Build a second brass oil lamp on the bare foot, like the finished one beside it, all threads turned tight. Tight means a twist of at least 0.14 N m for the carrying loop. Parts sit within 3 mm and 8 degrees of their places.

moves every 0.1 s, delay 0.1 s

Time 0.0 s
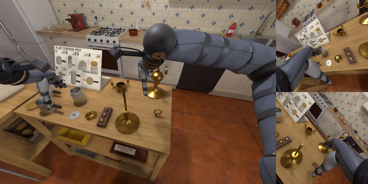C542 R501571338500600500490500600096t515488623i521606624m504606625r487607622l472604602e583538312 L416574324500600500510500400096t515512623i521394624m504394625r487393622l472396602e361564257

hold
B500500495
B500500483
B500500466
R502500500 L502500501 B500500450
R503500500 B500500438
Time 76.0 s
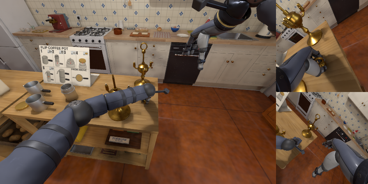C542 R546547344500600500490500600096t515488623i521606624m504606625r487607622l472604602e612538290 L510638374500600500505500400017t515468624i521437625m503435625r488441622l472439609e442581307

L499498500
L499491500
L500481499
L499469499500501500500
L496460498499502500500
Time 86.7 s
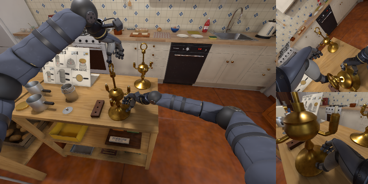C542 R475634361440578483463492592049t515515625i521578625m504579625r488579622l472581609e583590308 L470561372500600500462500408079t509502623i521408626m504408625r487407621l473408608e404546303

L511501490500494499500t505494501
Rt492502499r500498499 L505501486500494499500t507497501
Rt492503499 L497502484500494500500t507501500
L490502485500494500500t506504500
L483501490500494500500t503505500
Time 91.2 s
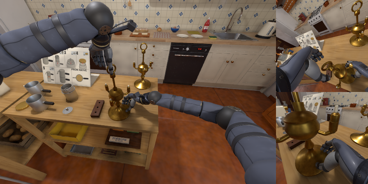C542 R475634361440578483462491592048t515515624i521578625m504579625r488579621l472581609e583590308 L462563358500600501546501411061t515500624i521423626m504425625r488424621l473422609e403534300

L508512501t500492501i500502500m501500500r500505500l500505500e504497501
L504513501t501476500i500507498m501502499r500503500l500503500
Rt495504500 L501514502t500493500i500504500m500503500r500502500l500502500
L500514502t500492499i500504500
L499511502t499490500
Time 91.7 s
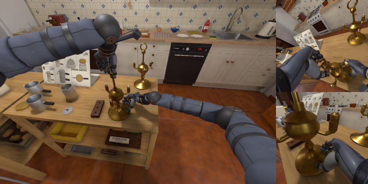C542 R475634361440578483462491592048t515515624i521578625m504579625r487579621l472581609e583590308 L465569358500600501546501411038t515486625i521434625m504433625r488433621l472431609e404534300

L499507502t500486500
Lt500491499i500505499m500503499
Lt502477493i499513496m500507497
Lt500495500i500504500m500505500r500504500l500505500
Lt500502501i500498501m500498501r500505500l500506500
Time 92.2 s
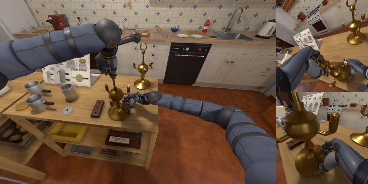C542 R475634361440578482462492592048t515515624i521578625m504579625r488579621l472581609e583590308 L465571358500600501546501411019t515472623i521438625m504438624r488434621l472432609e404535301

Lt501486496i500507498m501502499r500506500l500506500
Lt503468488i499516494m501507497
Lt505458479i499522490m501511495
Lt505460480
Lt505459479i499524490m500513495r500503500l500502500
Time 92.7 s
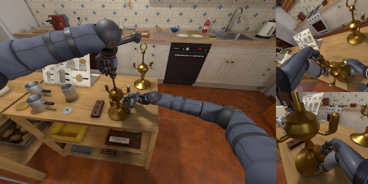C542 R475634361440578482462492592047t515516624i521578625m504579625r487579622l472581609e582590308 L465571357500600501546501411017t516470623i521438625m504437625r488441621l472439609e404535301

Lm500514495
Rt496503499 Lt503461480
hold
hold
Rr499497501 L497501502499514500500
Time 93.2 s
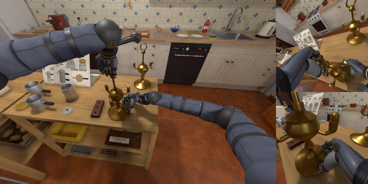C542 R475635361440578483462491592048t515515624i521578625m504579625r488579621l472581609e582590308 L466571358500600501546501411015t517469623i520439625m503438625r488444621l472441609e404535301

L497501502499529500500
Rt495503500 L497501502499536499500e472509487
L497501502500536499500
L497501502500536500500
L497501502500536500500
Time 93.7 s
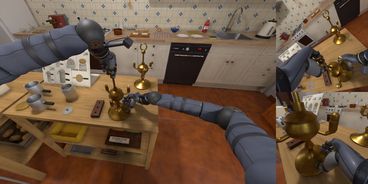C542 R475634361440578483462491592048t515515624i521578625m504579625r488579622l472581609e583590308 L466571357500600500488500401015t518469623i520439625m503439625r488444621l472441609e392541296

L497501502500535499500t500461479i500524489
Rr499498500 L498501502499533499500
Rt496504500 L498501503499529500500t497462480
L498501503500525500500
L498501502500522499500t494463481i501525489e498504499
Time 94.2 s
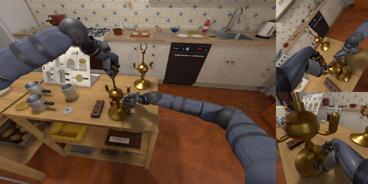C542 R475634361440578483462491592048t515515624i521578625m504579625r488579622l472581609e583590308 L465571357499600500438500422013t523467623i518439625m502440625r488444621l472441609e388547294

L498501502500518499500
L499501502500511499500t491463481
hold
Rr499498500
Lt491464481i498522490m502513494
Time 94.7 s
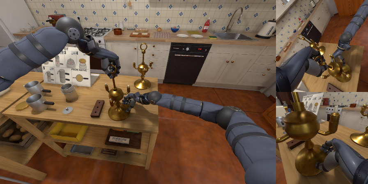C542 R475634361440578483462491592048t515515624i521578625m504579625r488579622l472581609e583590308 L466571356500600501426501433012t522467623i522440625m503439625r488444621l472441609e388548294

hold
Rt496503500 L498500504t491464481i496519491m502514493
Li494508496m502516492
Li495507497m503518491
Li498510496m503519491
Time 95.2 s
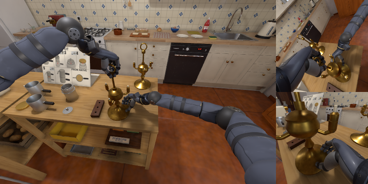C542 R475635361440578483462491592046t515517625i521578625m504579625r488579621l472581609e583590308 L466571356500600500425500433007t516464622i521449622m502436626r487444621l472441609e388548294

Rt497501499 Lt496465482i499512496m502523490r500504500l500503500
Rt497500499m500500501
Rt498500499r499498500 Lt498465481i499509496
Rm499499501 L499501503500500500500t499463480i499505497m506523488r502509496
Rt499499500
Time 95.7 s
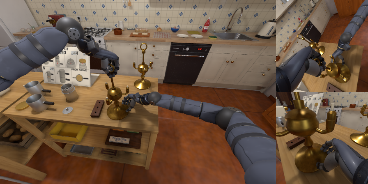C542 R475635361440578484463490592047t513517624i521578625m505579625r486579621l472581609e583591307 L465572356500600500425500434004t514465623i520453621m500438626r487445622l472444609e388548294

Rr500498500
Rt500499501r501499500 Li500504499m503522489
Rt501499501m498499501 Lt499467484m502517492r501507497
R500507499 L500500503t498484494i500502499m502509496r500503499
R500505499t501499500r501499500 L501499504t500501500i500500499m501500500r500499500
R500503499t501499500 L501498505t500502500i500499499m500499500r500498500l500498500
R500501499t501500500m499499501r501500500 Lt499502500i500497500m499497500r500497500l500496500
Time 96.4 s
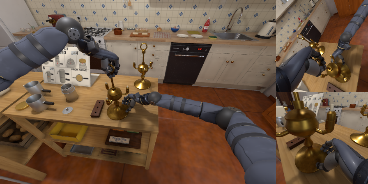C542 R475635361440578484462491592048t514516625i521578625m504579625r487578621l472581609e583590307 L465572356500600500425500433006t516466623i521452621m503437626r487445622l472444609e388548293

R500499499t501500500 Lt498501499i500496500m499495500r500496500l500495500
R500497499r500501500 Lt498507500i501485503m500491500r501488500l500487500
R502494501 L499496501t497517499i500476504m501485499r501484500l500484501
R505491503 L499492500t497520500i500476504r500480500l500485500
R508490504m501500500 L500485500t499514500i499484502l501487499
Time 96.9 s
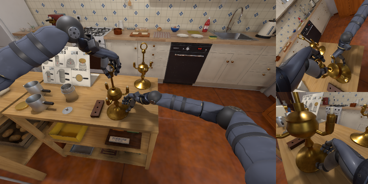C542 R476633360440578482462492592048t515515625i521578625m503578626r488578621l472581609e584588307 L465570357500600500426500433038t515481624i522432624m503424625r488429622l472427610e389547293

R510489504m501500499 L501478499t500503500m501498500
R515483504 L501473499t501498501i500497500
R519476504 L500472500t501497501
R525468502501501497500 L498473498
R529461498502502495500 L496475495
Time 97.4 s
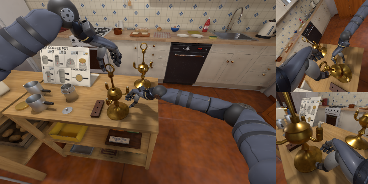C542 R482625362440578482462492592047t515515625i521578625m504578625r488578621l472581609e589584306 L465559357500600500425500433053t515488624i521420626m504420625r487419622l473418609e391542294

R530459495502503493500 L487482485
R528463494502503492500 L477490474e476497480
R520473495501503493500 L469498467
R512482496501502496500 L466503465
R506491498500501498500 L471505471
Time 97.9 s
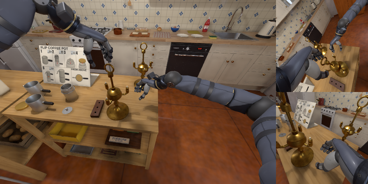C542 R497607361449585488467493594047t515515625i521578625m504578625r488578621l472581609e599572303 L457551347500600501425500433052t515487625i521420625m504420625r487419622l473417609e383539287

R503497500500500499500 L480505479
L490503488
hold
hold
L500500500
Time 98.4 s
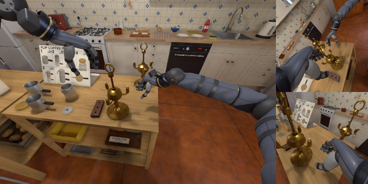C542 R499604360451586489467493594047t515515625i521578625m504578625r488578621l472581609e601570302 L447553337500600500425500433052t515487625i521420625m504420625r487419622l473417609e374542278

hold
L500500499
L501499498
hold
hold
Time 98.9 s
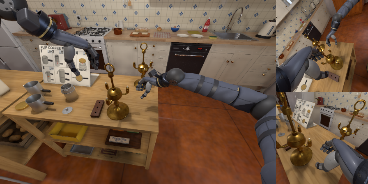C542 R499604360451586489467493594047t515515625i521578625m504578625r488578621l472581609e601570302 L448553337500600500425500433052t515487625i521420625m504420625r487419622l473417609e374542278

hold
R492509501500500501500 L504499506500497500500t500495500i500505500m500505500r500505500l500506500
R484518503499499502500 L509499512500493500500
R475529505498498504500 L513499517500488500500t500495500i500505500m500505500r500505500l500506500
R470535507498497506500 L514498519500485500500t500495500i500504500m500504500r500504500
R467539505498497507500 L514497519500483500500t500495499m500501500e514487511
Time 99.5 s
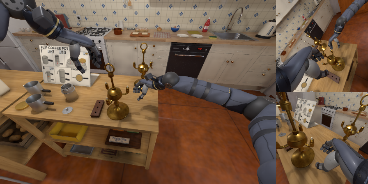C542 R492611361448584487466494594047t515515625i521578625m504578625r488578621l473581609e596575305 L451553341500600500432500426043t515483625i521425626m504425625r487424622l473423609e377541281

R468537504498497507500 L514498517500482500500t501481496i499510498m500505499e515486511
R473532501499498505500 L514498517501482500500t500494499i500504499m500502500e516487511
R480525499 L514499518501482500500t499504501i500498500m500500501
R486518497500500501500 L515501519500483500500m500498501
R489512496 L515503518500485500500m500499500
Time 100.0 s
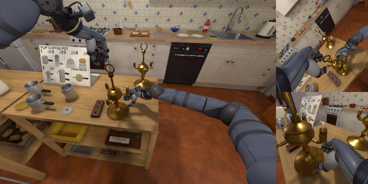C542 R477629363441579482462493592047t515515625i521578625m504578625r488578621l472581609e584586308 L458552351500600500459500409028t515473623i521431625m504429625r487427622l473425609e386534288

R492510496 L512507514500490500500
R494509496 L508512510501495500500
R496509498 L504517505501498500500
R498508499 L500519501
R500509499 L499520500
